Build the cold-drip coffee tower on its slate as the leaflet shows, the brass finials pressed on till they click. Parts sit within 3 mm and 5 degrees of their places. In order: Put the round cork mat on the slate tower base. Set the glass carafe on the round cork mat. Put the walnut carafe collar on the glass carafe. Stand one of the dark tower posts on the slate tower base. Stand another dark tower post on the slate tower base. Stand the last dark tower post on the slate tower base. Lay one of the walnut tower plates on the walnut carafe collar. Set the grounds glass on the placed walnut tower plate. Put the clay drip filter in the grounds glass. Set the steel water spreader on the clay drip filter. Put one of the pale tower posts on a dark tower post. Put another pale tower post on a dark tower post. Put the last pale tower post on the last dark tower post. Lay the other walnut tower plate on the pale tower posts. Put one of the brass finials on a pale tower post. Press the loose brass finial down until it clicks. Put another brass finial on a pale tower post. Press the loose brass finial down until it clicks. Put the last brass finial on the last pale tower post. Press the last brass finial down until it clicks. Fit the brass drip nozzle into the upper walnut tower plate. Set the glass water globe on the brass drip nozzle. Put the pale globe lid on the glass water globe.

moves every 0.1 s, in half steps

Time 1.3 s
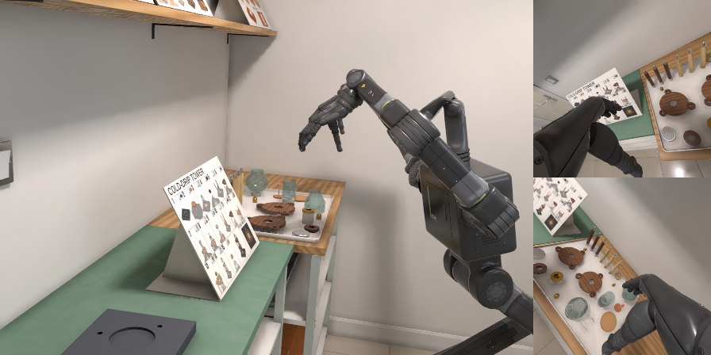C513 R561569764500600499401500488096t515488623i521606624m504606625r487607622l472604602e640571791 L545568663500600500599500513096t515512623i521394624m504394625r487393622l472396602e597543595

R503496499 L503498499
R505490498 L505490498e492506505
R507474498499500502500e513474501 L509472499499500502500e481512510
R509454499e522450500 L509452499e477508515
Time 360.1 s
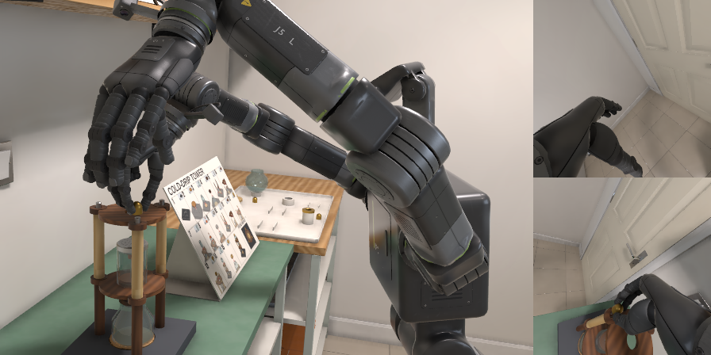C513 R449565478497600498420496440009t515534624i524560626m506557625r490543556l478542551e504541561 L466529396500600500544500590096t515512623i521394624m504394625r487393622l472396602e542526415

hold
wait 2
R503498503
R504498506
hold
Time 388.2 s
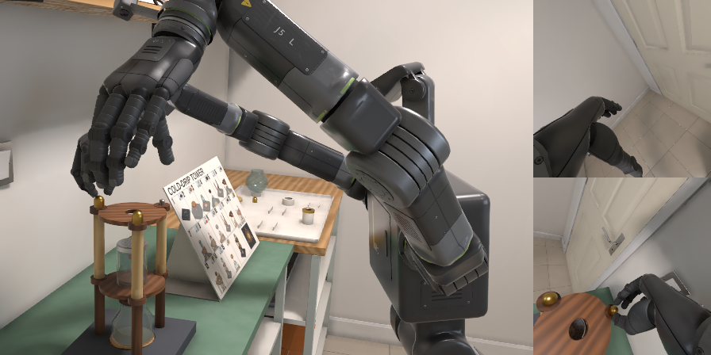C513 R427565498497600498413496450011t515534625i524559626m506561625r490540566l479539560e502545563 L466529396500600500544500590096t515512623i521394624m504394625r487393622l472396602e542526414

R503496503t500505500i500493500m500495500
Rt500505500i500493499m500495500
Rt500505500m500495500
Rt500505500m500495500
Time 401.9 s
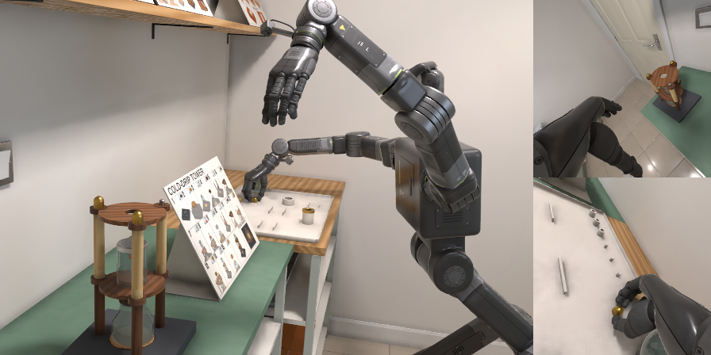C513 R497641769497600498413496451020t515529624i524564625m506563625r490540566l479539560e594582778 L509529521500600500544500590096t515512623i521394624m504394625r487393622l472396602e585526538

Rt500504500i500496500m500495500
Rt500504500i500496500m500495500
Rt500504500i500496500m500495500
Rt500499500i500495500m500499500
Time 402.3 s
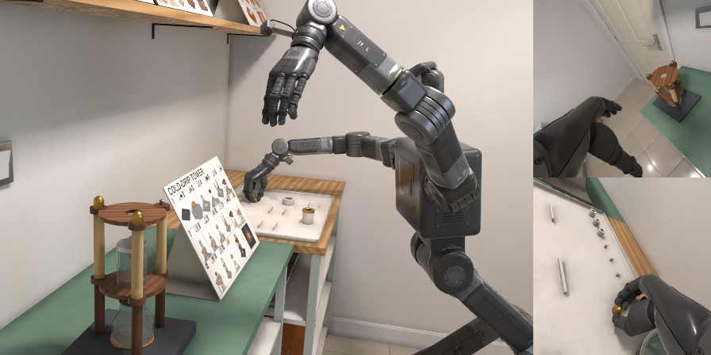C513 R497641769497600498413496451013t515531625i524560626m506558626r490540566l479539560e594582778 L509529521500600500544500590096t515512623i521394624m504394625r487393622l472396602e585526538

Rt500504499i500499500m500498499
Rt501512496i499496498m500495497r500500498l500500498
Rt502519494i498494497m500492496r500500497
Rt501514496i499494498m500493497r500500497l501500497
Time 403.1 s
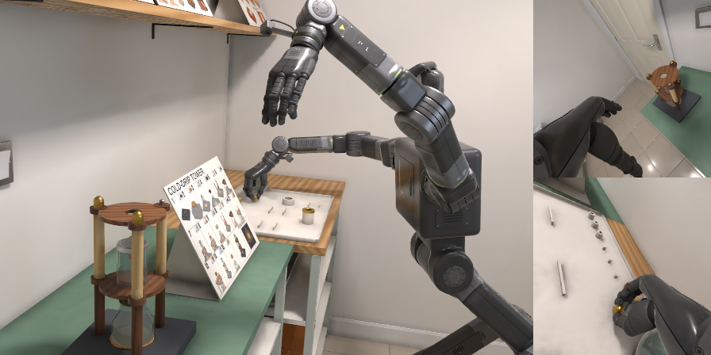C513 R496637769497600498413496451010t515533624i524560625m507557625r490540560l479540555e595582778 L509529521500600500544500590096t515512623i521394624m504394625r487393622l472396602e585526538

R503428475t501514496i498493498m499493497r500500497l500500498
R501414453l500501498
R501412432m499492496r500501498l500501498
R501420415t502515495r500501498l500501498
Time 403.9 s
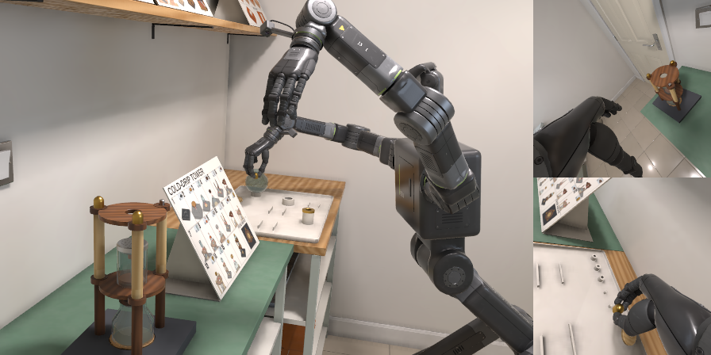C513 R497608738497600499413496451009t515534624i524560625m506557625r490542556l478542551e591576777 L509529521500600500544500590096t515512623i521394624m504394625r487393622l472396602e585526539

R502448396t501517494
R503448394
R502448396
R502448396
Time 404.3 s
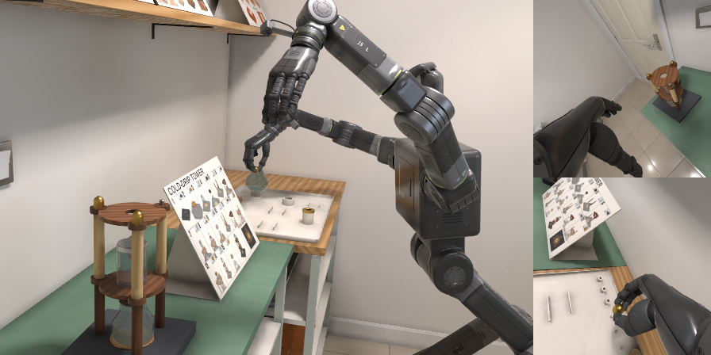C513 R497598717497600499413496451009t515534624i524559625m506557625r490543556l478542551e582573773 L509529520500600500544500590096t515512623i521394624m504394625r487393622l472396602e585526539

R502450396e442474462
R501450397e443466459
R504450396
R504450396
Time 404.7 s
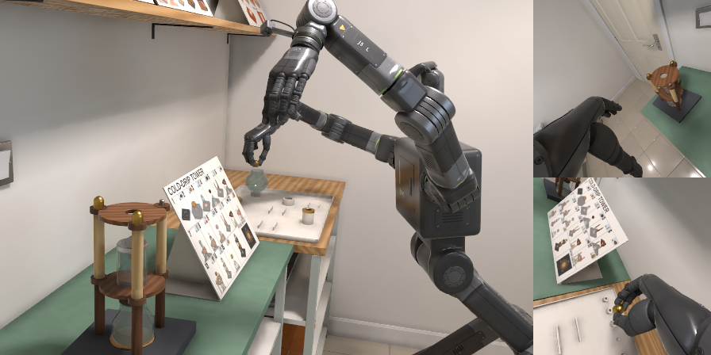C513 R497588695497600499413497451009t515534624i524559625m506557625r490543556l478542551e570567765 L509529520500600500544500590096t515512623i521394624m504394625r487393622l472396602e585526538

R502448396
R501448397
R503450398e448458430
R503448398e454454426
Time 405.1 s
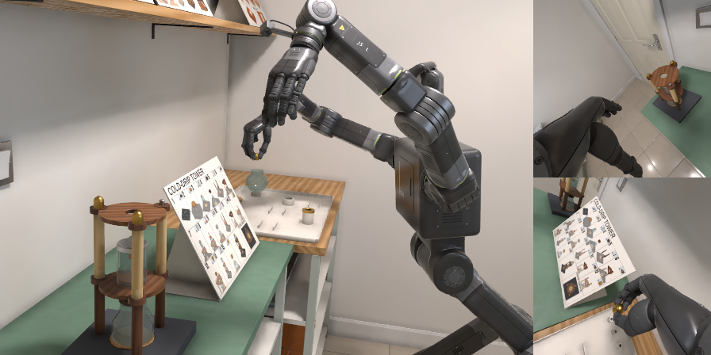C513 R497578674497600499413497451009t515534624i524559625m506557625r490543556l478542551e559559752 L509529520500600500544500590096t515512623i521394624m504394625r487393622l472396602e585526538

R503450398e456456421
R503448398e462458416
R503452398e466460412
R501448399e472460407
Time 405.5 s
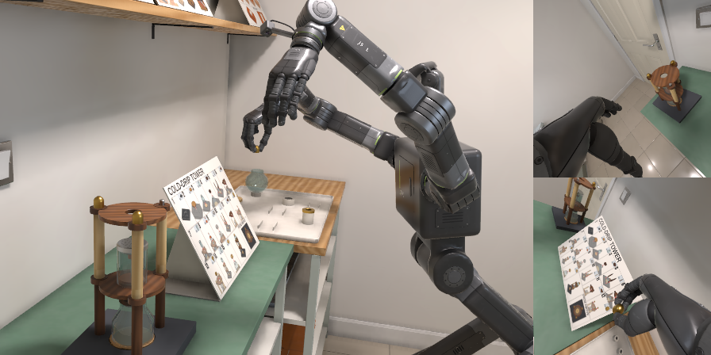C513 R497568652497600499413497451009t515534624i524559625m506557625r490543556l478542551e551550735 L509529520500600500544500590096t515512623i521394624m504394625r487393622l472396602e585526538

R502450400e479460406
R503452409e487462411
R503460420e493466418
R503470443
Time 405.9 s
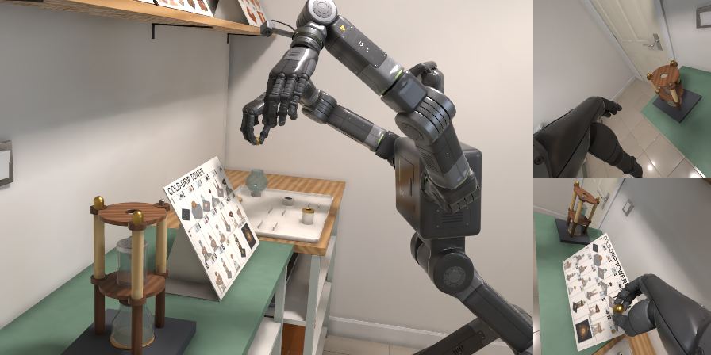C513 R497560634497600499413497451009t515534624i524559625m506557625r490543556l478542551e547542716 L509529520500600500544500590096t515512623i521394624m504394625r487393622l472396602e585526538

R502478462
R501486481
R501492492
R503496499
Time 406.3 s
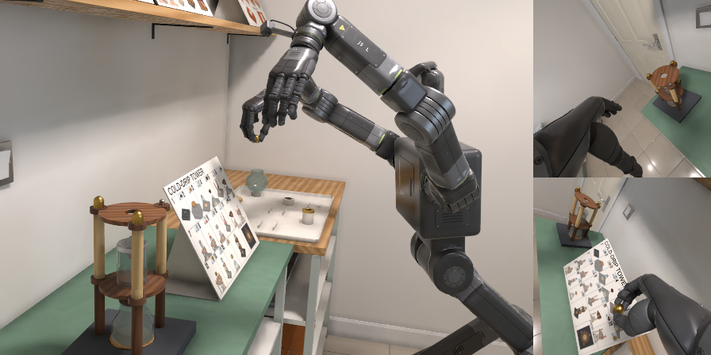C513 R497558630497600499413497451009t515534624i524559625m506557625r490543556l478542551e547540710 L509529520500600500544500590096t515512623i521394624m504394625r487393622l472396602e585526538

Rt503518494r499500500
hold
hold
hold
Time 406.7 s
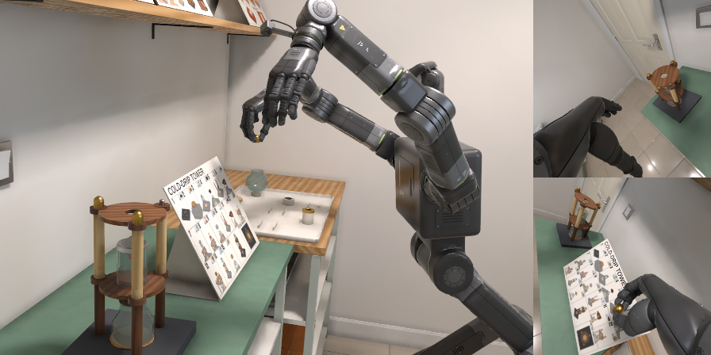C513 R497558629497600499413497451009t516534624i524559625m506557625r490543556l478542551e547540710 L509529520500600500544500590096t515512623i521394624m504394625r487393622l472396602e585526538

hold
R504498506
R503498508
hold
hold
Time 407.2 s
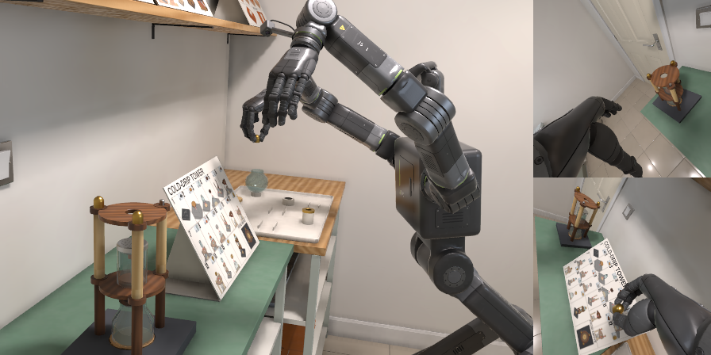C513 R497558630497600499413497451009t516534624i524559625m506557625r490543556l478542551e547540711 L509529520500600500544500590096t515512623i521394624m504394625r487393622l472396602e585526538

hold
B500501500
B502505500
B505511500
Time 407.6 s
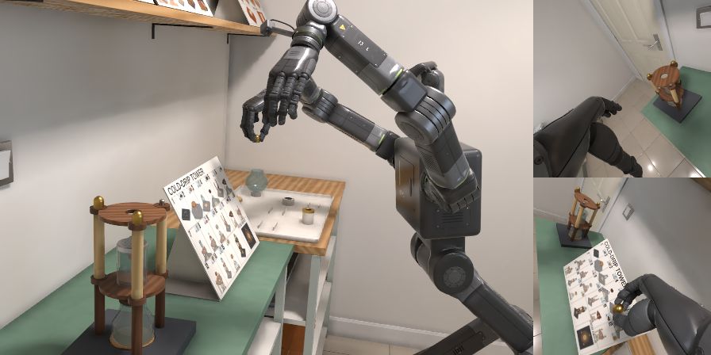C513 R497557629497600498413497451009t516534624i524559625m506557625r490543556l478542551e547540710 L509528519500600500544501590096t515512623i521394624m504394625r487393622l472396602e585526537

B507519500
B510526500
B513533500
B516539500
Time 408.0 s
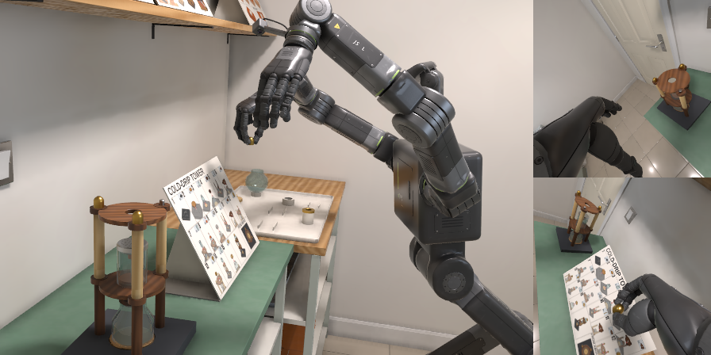C513 R492558617497600498413497451009t516534624i524559625m506557625r490543556l478542551e543541700 L505529507500600500544500590096t515512623i521394624m504394625r487393622l472396602e581526527

B518545500
B519549500
B521554500
B523558500
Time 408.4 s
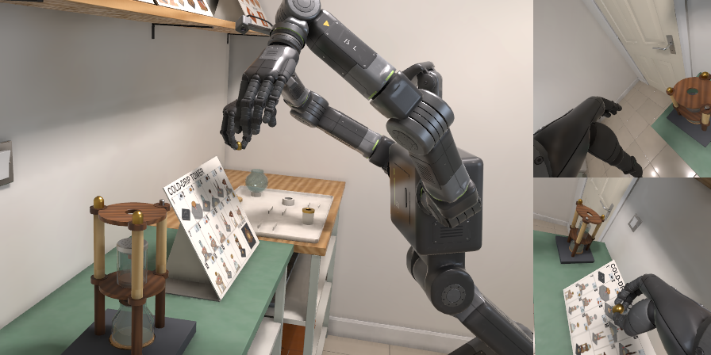C513 R485558595497600499413497451009t516534624i524559625m506557625r490543556l478542551e536541679 L497529485500600500544500590096t515512623i521394624m504394625r487393622l472396602e574526506

B525562500
R501500498 B525563500
B525564500
B525565500
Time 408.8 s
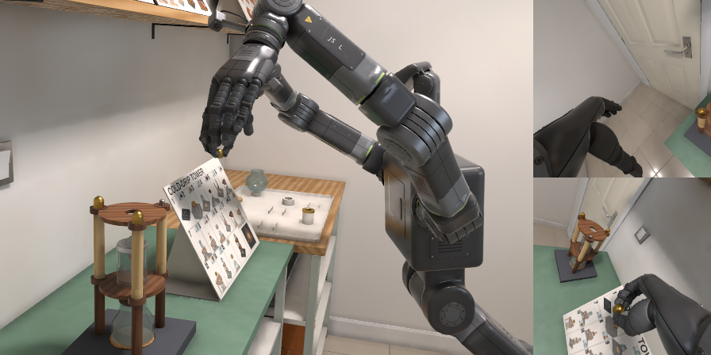C513 R474558567497600499413497451009t516534624i524559625m506557625r490543556l478542551e526541652 L487529457500600500544500590096t515512623i521394624m504394625r487393622l472396602e564526479

B525564500
B525564500
Rt501518494 B525562500
B523559500
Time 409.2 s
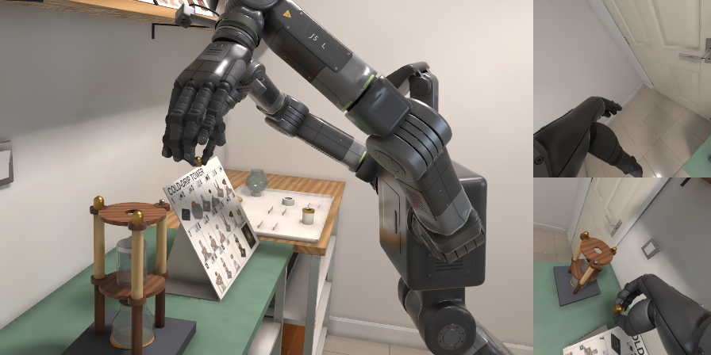C513 R465558540497600499413497451009t515534624i524559625m506557625r490543556l478542551e517541625 L477529430500600500544500590096t515512623i521394624m504394625r487393622l472396602e554526452

B522556500
B520552500
B518546500
B516540500
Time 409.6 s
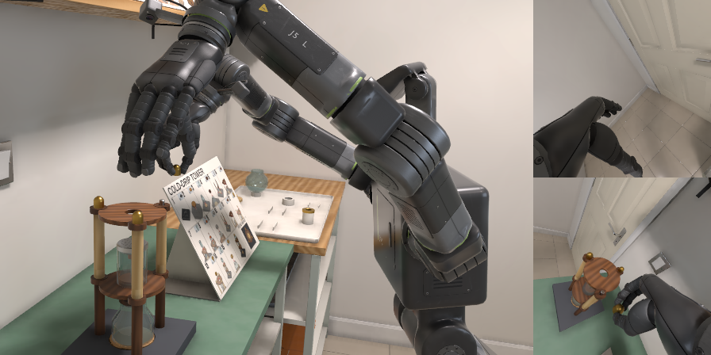C513 R458558519497600499413497451009t515534624i524559625m506557625r490543556l478542551e509541602 L470529408500600500544500590096t515512623i521394624m504394625r487393622l472396602e547526429

B514534500
B511528500
B509521500
B506514500
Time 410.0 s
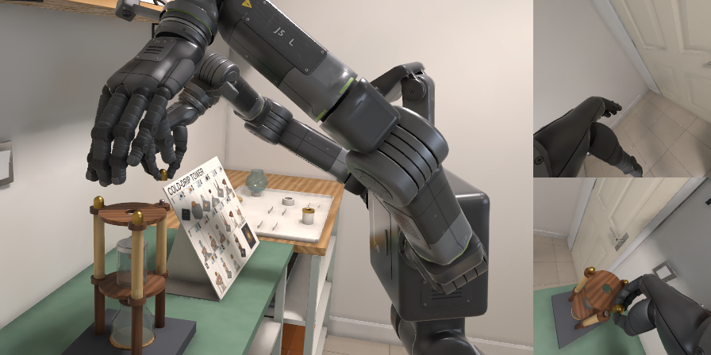C513 R454558508497600499413497451009t515534624i524559625m506557625r490543556l478542551e505541590 L466529397500600500544500590096t515512623i521394624m504394625r487393622l472396602e542526417

hold
hold
hold
hold
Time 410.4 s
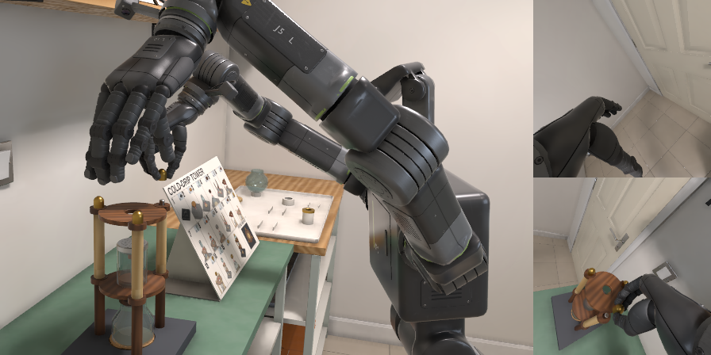C513 R454558508497600498413497451009t515534624i524559625m506557625r490543556l478542551e504541589 L466528398500600500544501590096t515512623i521394624m504394625r487393622l472396602e542526415

hold
hold
hold
hold
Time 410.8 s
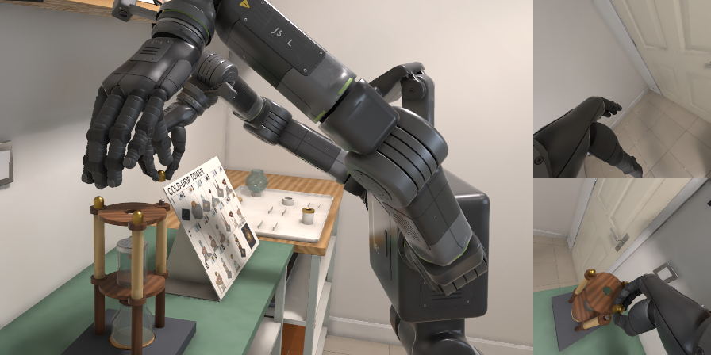C513 R453558507497600499413497451009t515534624i524559625m506557625r490543556l478542551e504541588 L466529397500600500544500590096t515512623i521394624m504394625r487393622l472396602e541526415

hold
R503500503 L503496503
R503506503
R503520503
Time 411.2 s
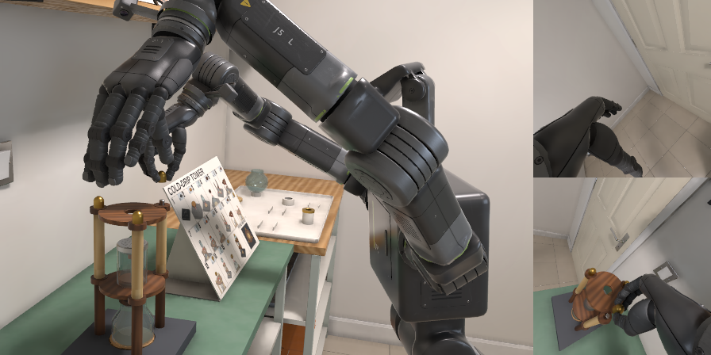C513 R453559507497600499413497451009t515534624i524559625m506557625r490543556l478542551e504541588 L466529397500600500544500590096t515512623i521394624m504394625r487393622l472396602e541526415

R501530503
R501530503
R503520503
R503512503
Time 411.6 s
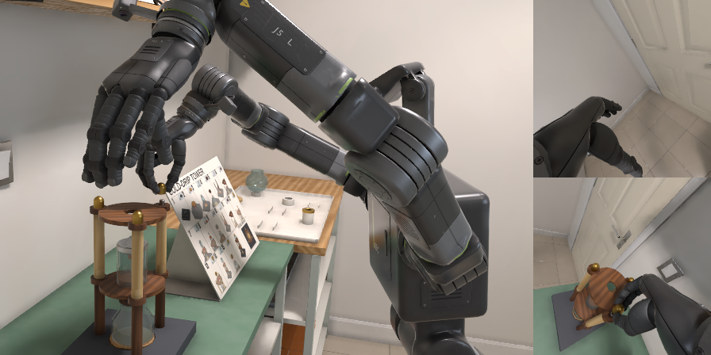C513 R453565507497600499413497451009t515534624i524559625m506557625r490543556l478542551e503544590 L466529397500600500544500590096t515512623i521394624m504394625r487393622l472396602e541526415

R504508501
hold
hold
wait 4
R503500503
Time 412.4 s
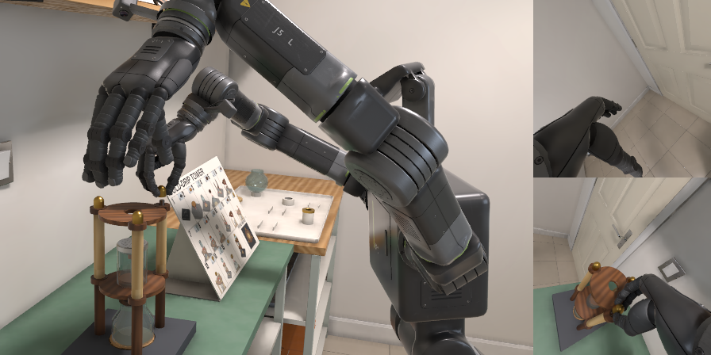C513 R453566507497600499413497451009t515534624i524559625m506557625r490543556l478542551e502545590 L466529397500600500544500590096t515512623i521394624m504394625r487393622l472396602e541526415

R504502506t502518494m499492497
R503506508
R504506506
R503506503t502515495i498491497m500494497
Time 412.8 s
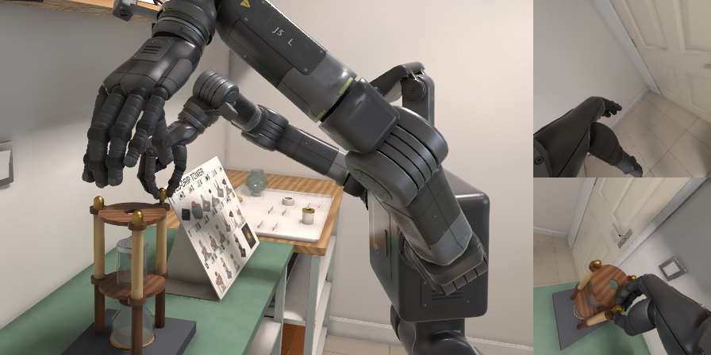C513 R454567508497600499413497451009t515534624i524559625m505556625r490543556l478542551e502545591 L466529397500600500544500590096t515512623i521394624m504394625r487393622l472396602e541526415

R503506503t502512497i498493498m501496498
R501508503
R501508503
R503508503t501512496
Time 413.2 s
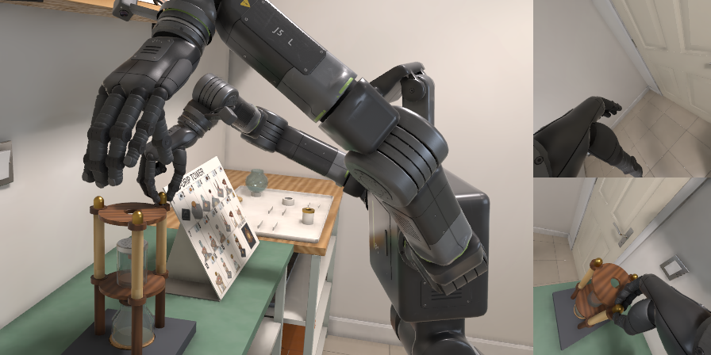C513 R454569508497600499413497451010t516534624i524560625m506557626r490543556l478542551e502546592 L466529397500600500544500590096t515512623i521394624m504394625r487393622l472396602e541526415

R503506503
R501504503
hold
hold
Rt501514495i499491496m499494497
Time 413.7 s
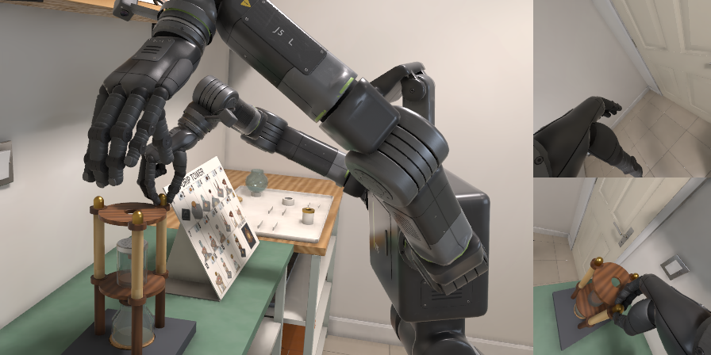C513 R454570508497600499413497451010t516534624i524560625m506557625r490543556l478542551e502547592 L466529397500600500544500590096t515512623i521394624m504394625r487393622l472396602e541526415

Rt501516494i498490496m499493496
Rt501513496i499492497m500494497
R504498501t500504499i499498500m500498500
Rt500499500i500501500m501501500
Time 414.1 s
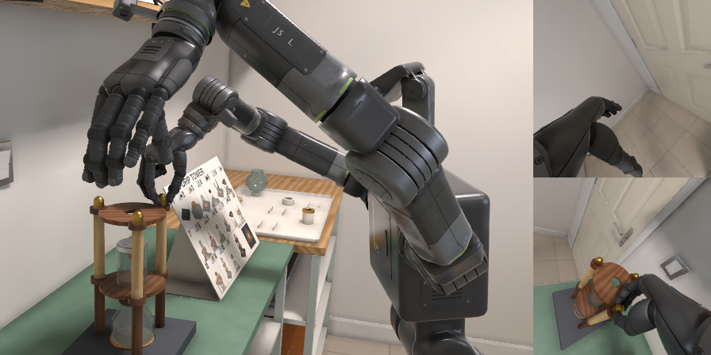C513 R454570508497600499413497451011t515533624i524560625m506557626r490543556l478542551e502547592 L466529397500600500544500590096t515512623i521394624m504394625r487393622l472396602e541526415

Rt500499500i499502500m500502500
R501498503t501498500i500502500m500502500
Rt500498500i500502500m500503500
Rt500495500i500505500m500507500r500499501l500499501
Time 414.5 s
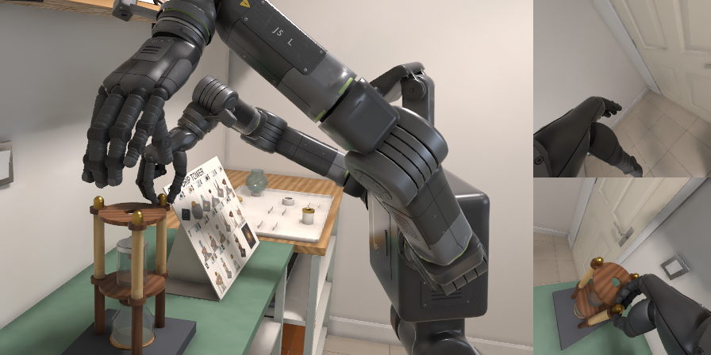C513 R454570508497600499413497451016t516530624i524563625m506560625r490543556l478542551e502547592 L466529397500600500544500590096t515512623i521394624m504394625r487393622l472396602e541526415

Ri500504500m500507500r500499502l500500503
Rt500498500i500502500r500498506l500499504
R503496503r500499504l501497504
R503488503l501498504
